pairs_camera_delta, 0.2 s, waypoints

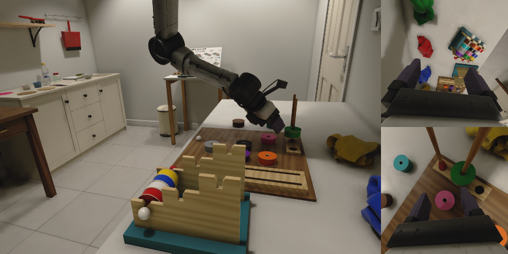R 270 -10 781, 62 59 51, 41 30 -86, 64. L 135 -51 -15, 6 94 35, -95 -6 31, 94. Base. Camera 356, -6 -94 -35

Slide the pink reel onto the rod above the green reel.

R: position x=-5 y=+4 z=+5 rotation rx=-0.2 ry=-2.1 rz=-0.8 | L: position x=+0 y=+0 z=+0 | base forward=+0 left=+0 turn_left=+0.0
